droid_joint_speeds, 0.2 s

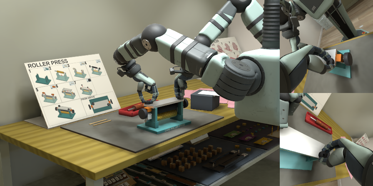R joints 146 -8 46 115 57 -12 51, 463 -67 128, 0 0 -100, 83 -55 0, 20, tips 12 23 104, 20 56 106, 6 57 105, -9 35 47. L joints 117 7 28 59 -18 -87 -111, 519 77 128, -1 0 -100, 80 61 -1, 20, tips 13 -24 104, 21 -56 106, 5 -56 105, -8 -36 47. Torso joints 670. Base. Camera -460 1219 493, 65 -73 -22, -75 -66 -2

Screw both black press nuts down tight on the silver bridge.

[0.06, 0.31, 0.02, 0.32, -0.22, 0.51, -0.62, 0.75, 0.000, -0.008, 0.000, 0.000, 0.005, 0.000, 0.000, 0.005, 0.000, 0.000, 0.000, 0.000, 0.23, 0.23, 0.04, 0.48, 0.24, 0.57, 0.42, 0.74, 0.000, 0.008, 0.000, 0.000, -0.006, 0.000, 0.000, -0.005, 0.000, 0.000, 0.000, 0.000, -0.004, 0.000, 0.000, 0.00]
